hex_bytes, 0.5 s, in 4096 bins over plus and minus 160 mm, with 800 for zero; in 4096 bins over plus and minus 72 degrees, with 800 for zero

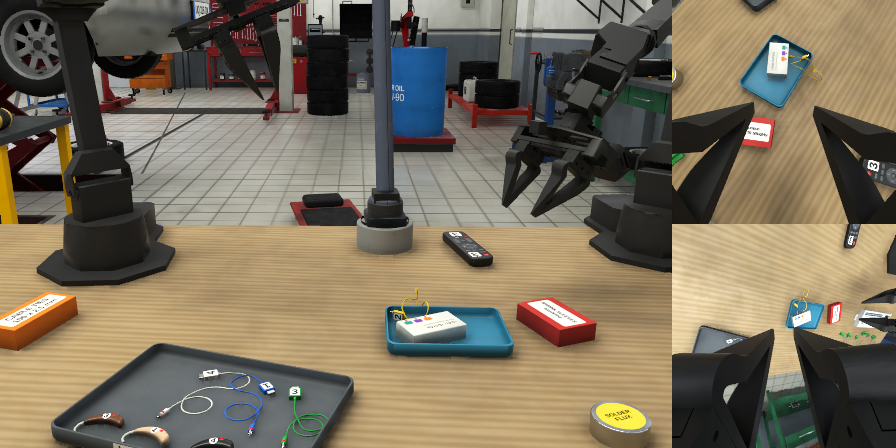R -85 69 805, 37 93 0, 90 -36 23, 18. L 245 219 809, -53 80 -27, -43 2 90, 54. Camera 374, 0 29 96, 100 0 0

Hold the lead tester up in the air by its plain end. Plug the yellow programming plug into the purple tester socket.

800800800800800800BB77AA8306DE8017FD806303
